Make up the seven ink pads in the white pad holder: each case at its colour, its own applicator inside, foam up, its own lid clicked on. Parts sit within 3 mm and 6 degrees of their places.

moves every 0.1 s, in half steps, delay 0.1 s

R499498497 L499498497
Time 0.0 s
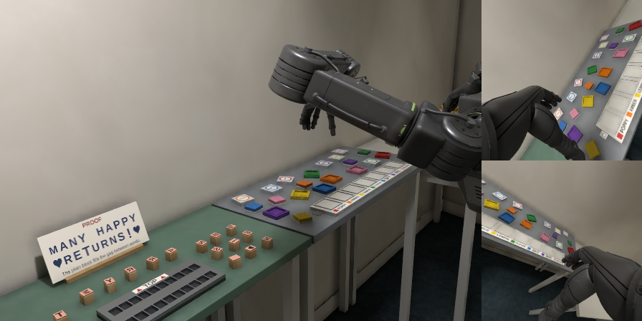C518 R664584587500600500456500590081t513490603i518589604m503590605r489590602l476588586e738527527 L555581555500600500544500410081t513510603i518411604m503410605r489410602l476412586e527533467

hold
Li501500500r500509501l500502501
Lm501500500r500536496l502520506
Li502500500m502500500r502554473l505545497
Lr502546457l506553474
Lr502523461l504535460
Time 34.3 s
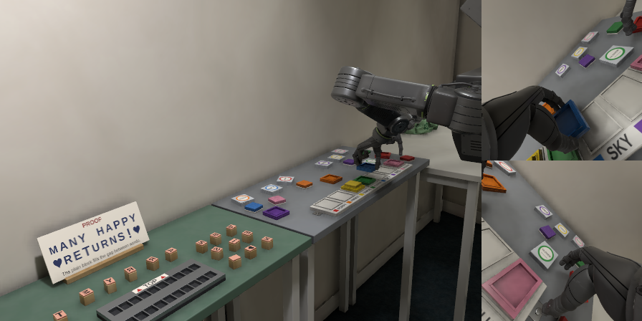C518 R643635678501600500417501555068t513499605i520580606m505579605r492534553l482533549e733563663 L612633627500600500573500431053t512494605i520429605m505429605r491465547l482465543e580555566

R503496605501474503500 L524532506
R503500583503476502500 L509522501
R501506560503480502500
R501508534
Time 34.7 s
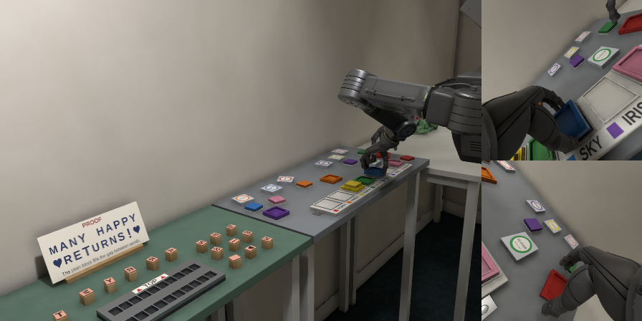C518 R644635694500600499410501544068t513499605i520580606m505579605r492534555l482533550e731563664 L616638629500600500574500433053t512494605i520429605m505429605r491465547l482465543e583557570

hold
hold
hold
hold
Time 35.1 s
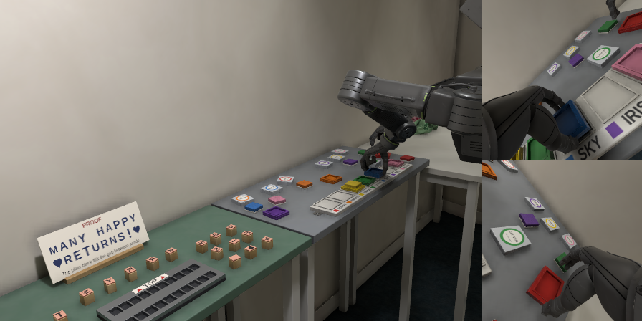C518 R644636697500600500408500540068t513499605i520580606m505579605r492534555l482533550e730563664 L616638629500600500574500433053t512494605i520429605m505429605r491465547l482465543e583557570

hold
hold
Lt502481498i500509499m499509498r500499500
R499498494
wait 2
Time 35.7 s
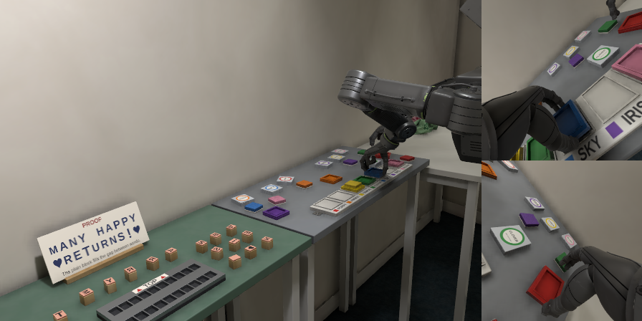C518 R644636697500600500408500540068t513499605i520580606m505579605r492534555l482533550e730563664 L616638629500600500574500433053t513495604i520429605m505429605r491464547l482465543e583557570

hold
R501498496
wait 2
R502506497 L499500494
R502516497 L497502493
R502528497 L496508495
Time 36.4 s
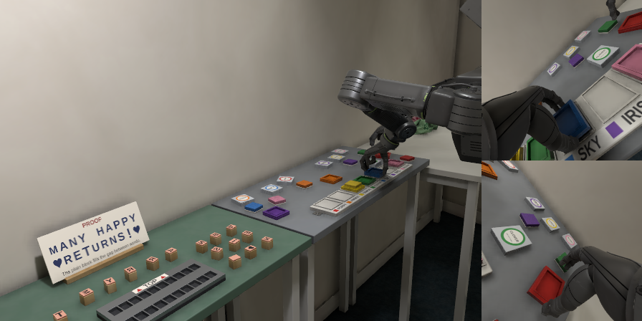C518 R644637697500600500408500540068t513499605i520580606m505579605r492534555l482533550e730564664 L616639629500600500574500433053t513495604i520429605m505429605r491464547l482465543e583557569

R501534498t500502500i500499500m500497500 L496510495
R499532497t500505500i500496500m500495500 L496510495
R501526498
Rt500504500i500497500m500495500 L501502498
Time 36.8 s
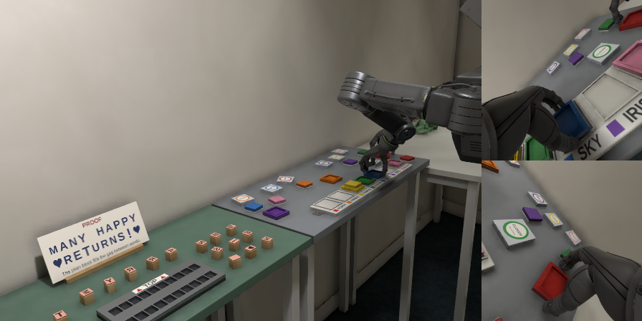C518 R644642697500600500408500540061t513503605i520577606m505575605r492534555l482533550e728565665 L615640629500600500574500433053t513495604i520429605m505429605r491464547l482465543e583558569

Rt500504500i500497500m500495500 L503500499
Rt500504500i500497500m500495500 L503502499t500481498i500509500
R499500497t500501500i500497500m501500500
Rt500499500i500497500 L499502497
Ri500496500m500501500
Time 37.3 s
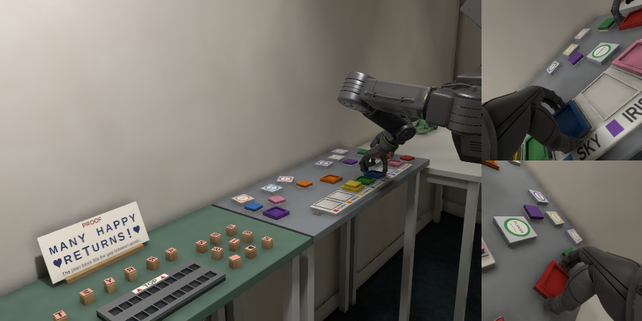C518 R644643697500600500408500540057t513504605i520573606m506573605r492534555l482533550e728565665 L615640629500600500574500433053t512494604i520429605m505429605r491464547l482465543e583558570

Rt500501500i500501500
Rt500509500i500499500m499496500
Rt501516499i500496500m500493499r500500498l500500498
Rt501520499i500491500m500490499l501500498
Rt501518499r500500498
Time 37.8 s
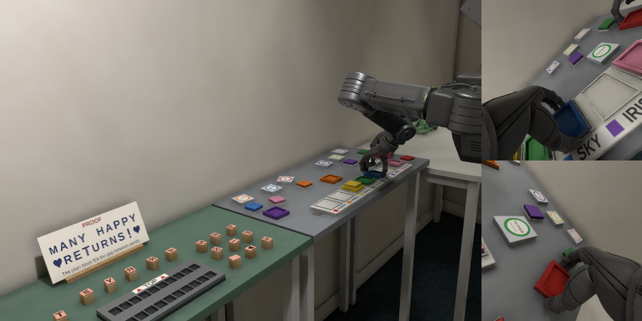C518 R644643697500600500408500540053t513507605i520573606m505572605r492534553l482533548e728565665 L615640629500600500574500433053t512495604i520429605m505429605r491464547l482465543e583558569

Rt500518498i499489499m500489498r500500498l501501498 L499500497500498500500
Rr500500498 L498498496500496500500
Rr500500498l500500498 L499498494
Rt501519498i499491499r500500498l500500498 L502498494
L502498497500502500500
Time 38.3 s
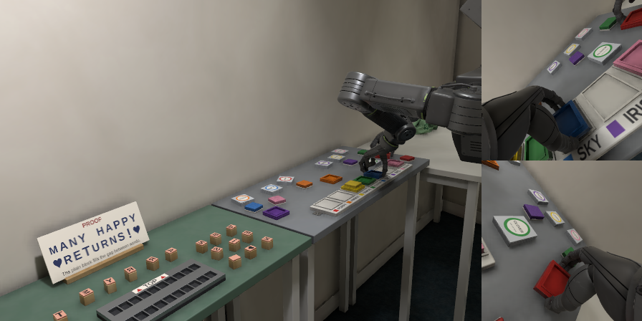C518 R644643697500600500408500540053t512506604i520571605m506571605r492534551l483533546e728565665 L615640629500600500575500434053t512495604i521429605m505429605r491464547l482465543e583558569

Rr499500498l500500498 L504498498500506500500
L502498501500508500500
Rr500501498l500501498
L500502500500500500500
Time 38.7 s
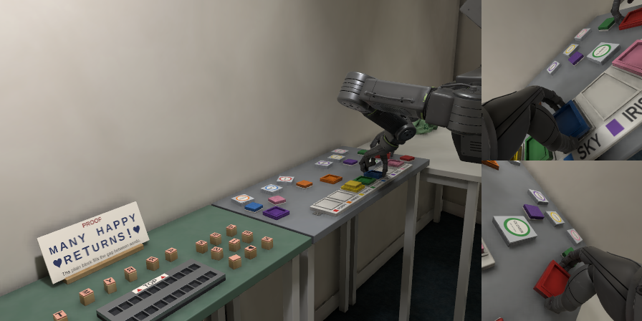C518 R644643697500600500408500540053t512506604i520571605m506571605r491534549l482533544e728565665 L615640629500600500573500432053t512494604i521429605m505429605r491464547l482465543e583558569

L499504497
hold
Rt502520498r499501499l500501500
hold
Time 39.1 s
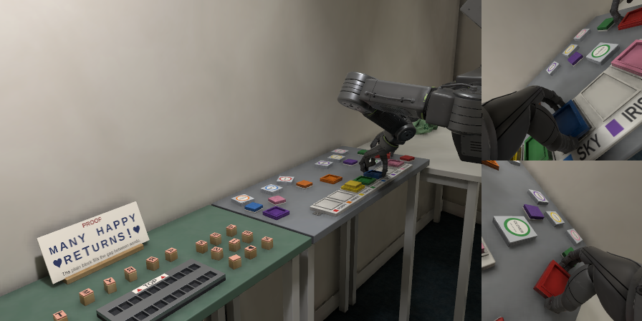C518 R644643697500600500408500540053t513506604i520571605m506571605r492535548l482535543e728565665 L615640629500600500574500432053t512494604i521429605m505429605r491464547l482465543e583558570

hold
L502494497500498500500
L506486499
L506484499
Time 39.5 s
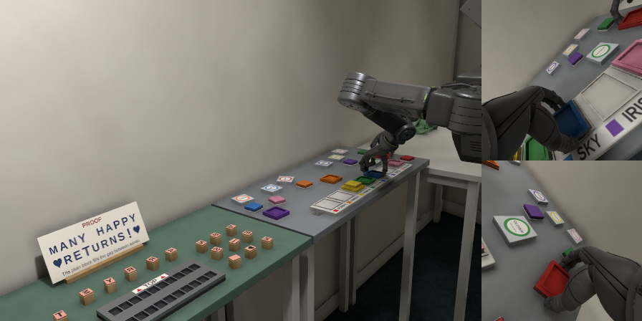C518 R644643697500600500408500540053t513506605i519571605m506571605r491536547l482535543e728565665 L615640629500600500574500433053t512494604i521429605m505429605r491464547l482465543e583558570

hold
hold
hold
hold
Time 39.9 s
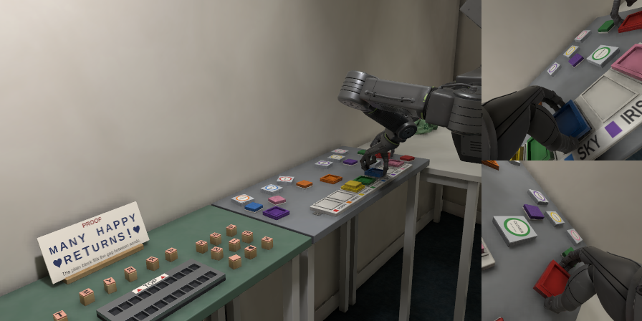C518 R644643697500600500408500540053t513506605i519571605m506571605r491536547l482535543e728565665 L616638629500600499574500433053t512494604i521429605m505429605r491464547l482465543e583557570

L498500496
L493504496
L493508496
L496510495i498510500m501509499
L498508496
L499506494
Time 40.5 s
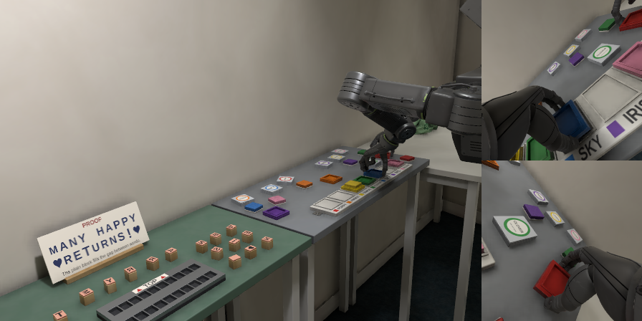C518 R644643697500600500408500540053t513506605i519571605m506571605r491536547l482535543e728565665 L615640629500600499574500433053t512494604i520429606m505429605r491464547l482465543e583558569

L501502498e503496502
L503500499
L503502499
L501502498
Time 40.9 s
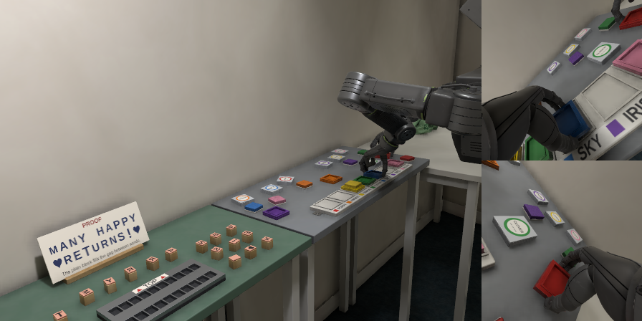C518 R644643697500600500408500540053t513506605i519571605m506571605r491536547l482535543e728566665 L615640629500600500574500433053t512494604i520429606m506429605r491464547l482465543e583558570

L499502497
hold
Rt500520498i500491500 L499502497
hold
hold
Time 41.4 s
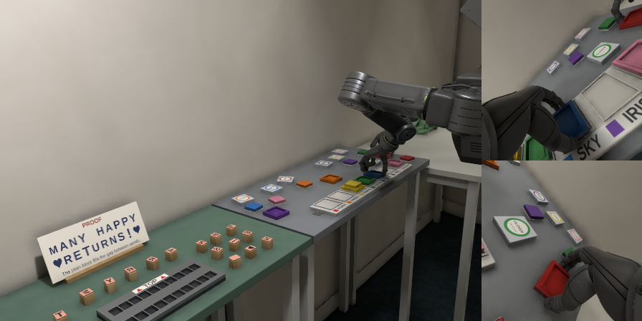C518 R644643697500600500408500540053t513506605i520572605m506571605r491536547l482535543e728566665 L615640629500600500574500433053t512494604i519429606m506429605r491464547l482465543e583558570

L499500497501498498500
L498498496501496498500
hold
L501498496500498500500
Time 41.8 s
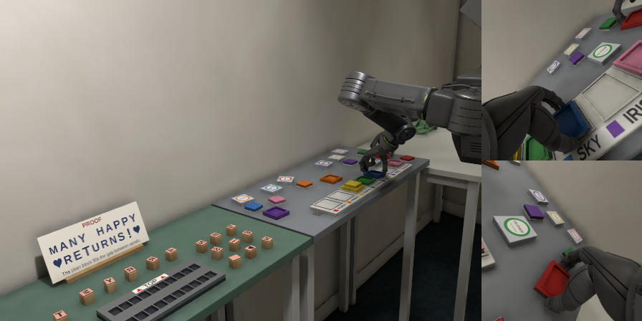C518 R644643697500600500408500540053t512506604i520571605m506571605r491536547l482535543e728566665 L615640629500600500575500434053t512494604i520429606m506429605r491464547l482465543e583558570

L502498497500502500500
L504498498500506500500
L503498499
L500500500t502481499i500510499m499509499
L498502499500500500500
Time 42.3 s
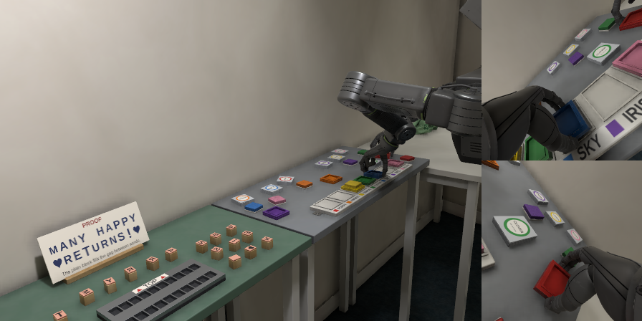C518 R644643697500600500408500540053t512506604i520571605m506571605r491536547l482535543e728566665 L615640629500600500574500432053t512494604i520429606m506429605r491464547l482465543e583558569

L499504497500498500500
hold
Rt502519498m499490499 L501502496500498500500
hold
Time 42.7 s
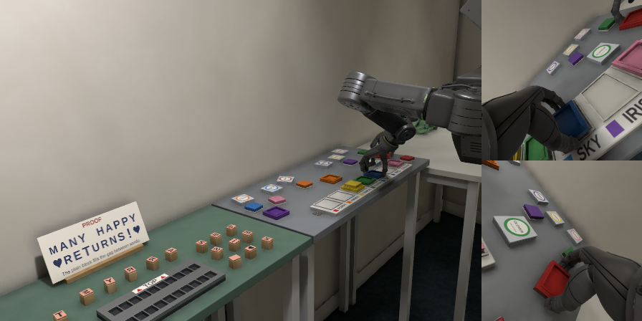C518 R644643697500600500408500540053t513506604i520572605m505571605r491536547l482535543e728566665 L615640629500600500574500433053t512495605i520429605m505429605r491464547l482465543e583558570

L499502497
hold
hold
L501502498500498500500
Le501514503
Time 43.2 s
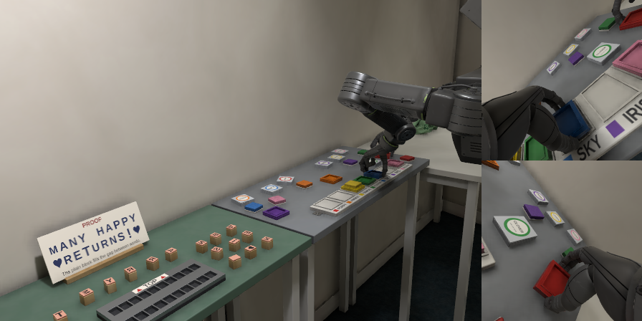C518 R644643697500600500408500540053t513506605i520572605m505571605r491536547l482535543e728566665 L615640629500600500574500433053t512495605i520430605m505429605r491464547l482465543e583558570

Re496500502 L503502499500496500500
L503504499
L501506498
Lt504480498i499509499
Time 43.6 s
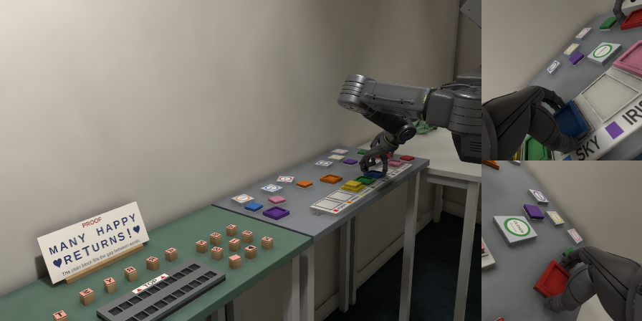C518 R644643697500600500408500540053t513506605i520572605m505571605r491536547l482535543e728566665 L615640629500600500575500434053t511495605i520430605m505429605r491464547l482465543e583560570

L499506497
L501508498
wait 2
L501502498
L501498498
